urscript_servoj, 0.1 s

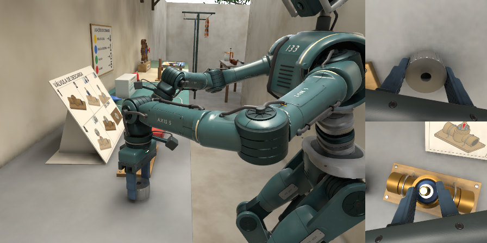R joints 69 2 -72 76 -133 74 36, 563 108 896, 45 29 -85, 54 -84 0, 33. L joints 66 49 -71 85 74 -88 20, 511 306 824, 0 1 -100, 23 97 1, 57. Torso joints 354. Base. Camera 332 897 1203, 11 -95 -31, -99 -13 3
servoj([1.2115, 0.0325, -1.2570, 1.3207, -2.3285, 1.2979, 0.6344]) # right
rq_move(179) # right
servoj([1.1450, 0.8632, -1.2454, 1.4857, 1.2915, -1.5438, 0.3516]) # left
rq_move(123) # left
set_torso([0.354])
set_base([0.000, 0.000, 0.0000])

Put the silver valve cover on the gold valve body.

servoj([1.2431, 0.0300, -1.2389, 1.3309, -2.3047, 1.3309, 0.6335]) # right
servoj([1.1802, 0.8635, -1.2233, 1.5060, 1.3098, -1.6001, 0.4126]) # left
rq_move(145) # left
set_base([0.000, 0.000, -0.0001])
